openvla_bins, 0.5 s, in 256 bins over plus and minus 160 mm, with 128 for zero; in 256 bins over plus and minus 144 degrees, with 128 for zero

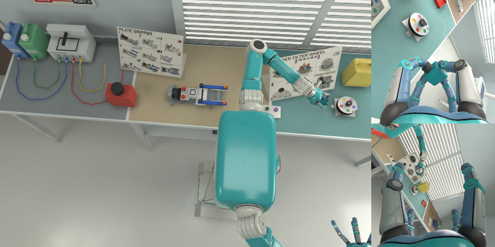R 654 384 1185, -1 -92 40, 91 -17 -38, 126, tips 0 -73 123, 72 0 123, 0 72 123, -72 0 123. L 743 -118 1645, 76 36 54, 65 -38 -66, 30, tips 0 21 122, 24 0 122, 0 -22 123, -26 0 122. Base. Camera 1814, -6 -33 -94

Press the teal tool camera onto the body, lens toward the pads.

128 128 128 128 128 128 255 128 128 128 128 128 128 128 128 128 128 128 128 123 126 118 132 133 130 31 128 128 128 128 128 128 128 128 128 128 128 128 128 128 128
